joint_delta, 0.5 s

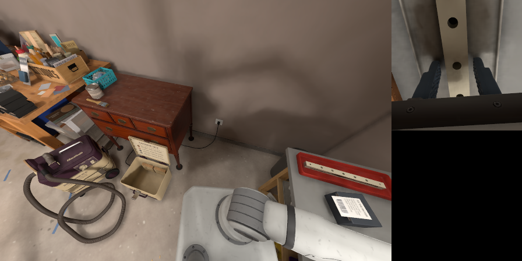R joints 110 63 56 0 60 -7, -189 -670 22, 0 0 -100, -97 23 0, 44. Torso joints 482. Base. Camera -2 156 706, 62 5 -79, 8 -100 0

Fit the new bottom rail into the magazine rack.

R499499501498499501457 B500500500
